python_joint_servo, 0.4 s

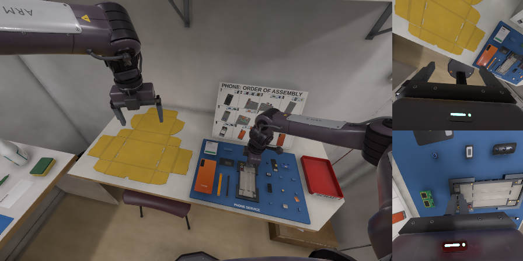R joints 78 50 -107 82 -64 -4 52, 498 -313 31, 0 0 -100, -94 34 0, 7. L joints 133 15 -131 88 -64 42 157, 536 111 339, 0 0 -100, 0 -100 0, 110. Torso joints 852. Base. Camera 136 -12 702, 67 -9 -74, -13 -99 0
right.servo_j([1.365, 0.869, -1.859, 1.423, -1.109, -0.074, 0.903])
right.gripper.move(0.007)
left.servo_j([2.323, 0.269, -2.290, 1.535, -1.123, 0.732, 2.738])
left.gripper.move(0.110)
torso.move(0.852)
base.move(0.000, 0.000, 0.000)

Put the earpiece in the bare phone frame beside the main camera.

right.servo_j([1.365, 0.868, -1.859, 1.422, -1.109, -0.073, 0.903])
right.gripper.move(0.010)
